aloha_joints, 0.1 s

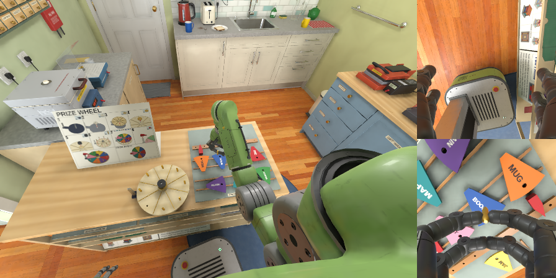R joints 4 -16 71 59 120 149 76, 489 -202 973, 1 -1 -100, 77 63 0, 3, tips 18 -10 130, 18 9 130, -18 6 129, -18 -6 129. L joints 69 -14 -8 104 151 96 -115, 164 427 685, 0 0 -100, 95 -30 0, 126, tips 18 74 147, 18 -74 147, -18 -74 147, -18 74 147. Torso joints 771. Base. Head -20 52. Camera 102 9 1614, 58 -23 -79, -34 -94 2
[1.198, -0.248, -0.142, 1.807, 2.634, 1.669, -2.011, 1.00, 0.018, 0.074, 0.147, 0.018, -0.074, 0.147, -0.018, -0.074, 0.147, -0.018, 0.074, 0.147, 0.069, -0.277, 1.233, 1.029, 2.092, 2.600, 1.327, 0.02, 0.018, -0.010, 0.130, 0.018, 0.009, 0.130, -0.018, 0.006, 0.129, -0.018, -0.006, 0.129, 0.771, 0.000, 0.000, 0.000, -0.348, 0.910]

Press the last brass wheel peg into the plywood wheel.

[1.198, -0.247, -0.144, 1.806, 2.635, 1.668, -2.011, 1.00, 0.018, 0.074, 0.147, 0.018, -0.074, 0.147, -0.018, -0.074, 0.147, -0.018, 0.074, 0.147, -0.064, -0.361, 1.292, 1.052, 2.099, 2.602, 1.471, 0.00, 0.018, 0.000, 0.124, 0.018, -0.007, 0.120, -0.018, -0.008, 0.120, -0.018, 0.008, 0.120, 0.771, 0.000, 0.000, 0.000, -0.348, 0.910]
